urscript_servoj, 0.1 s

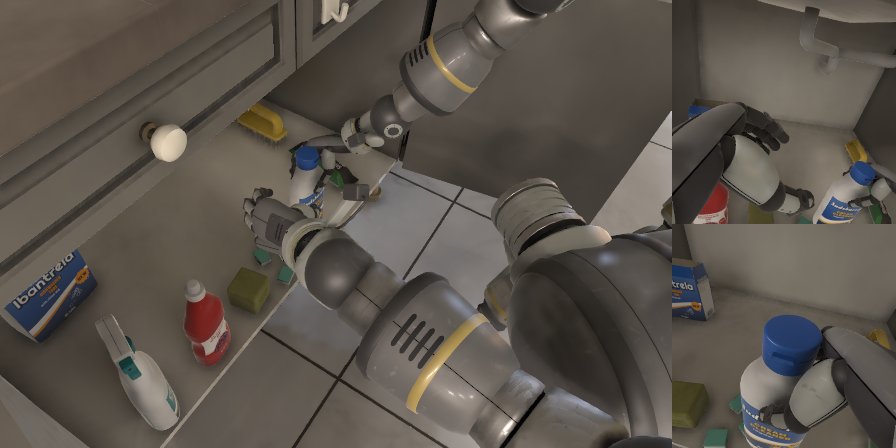R joints 18 37 -5 68 43 13 53, 444 -469 199, 42 35 -84, 63 -77 0, 39, tips 12 15 105, 17 65 105, 3 66 106, -11 66 102, -23 62 92. L joints 57 -2 -59 81 32 -24 29, 502 -281 362, -32 -73 -60, -89 45 -7, 53, tips 13 -7 105, 18 -72 105, 3 -73 105, -10 -72 102, -23 -73 92. Torso joints 8. Camera 560 159 869, -17 -60 -78, -97 22 5
servoj([0.3088, 0.6447, -0.0833, 1.1811, 0.7492, 0.2237, 0.9233]) # right
rq_move(132) # right
set_thumb([0.012, 0.015, 0.105]) # right
set_index([0.017, 0.065, 0.105]) # right
set_middle([0.003, 0.066, 0.106]) # right
set_ring([-0.011, 0.066, 0.102]) # right
set_little([-0.023, 0.062, 0.092]) # right
servoj([0.9913, -0.0340, -1.0343, 1.4170, 0.5623, -0.4211, 0.5105]) # left
rq_move(87) # left
set_thumb([0.013, -0.007, 0.105]) # left
set_index([0.018, -0.072, 0.105]) # left
set_middle([0.003, -0.073, 0.105]) # left
set_ring([-0.010, -0.072, 0.102]) # left
set_little([-0.023, -0.073, 0.092]) # left
set_torso([0.008])

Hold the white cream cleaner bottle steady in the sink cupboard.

servoj([0.2335, 0.5301, 0.0976, 1.3968, 0.7331, 0.0508, 0.7855]) # right
rq_move(179) # right
set_thumb([0.015, 0.054, 0.088]) # right
set_index([0.017, 0.043, 0.099]) # right
set_middle([0.003, 0.053, 0.102]) # right
set_ring([-0.011, 0.060, 0.102]) # right
set_little([-0.023, 0.060, 0.092]) # right
servoj([0.9902, -0.0338, -1.0341, 1.4177, 0.5615, -0.4211, 0.5106]) # left
rq_move(89) # left
set_index([0.018, -0.072, 0.106]) # left
set_middle([0.003, -0.072, 0.105]) # left
set_little([-0.023, -0.076, 0.091]) # left
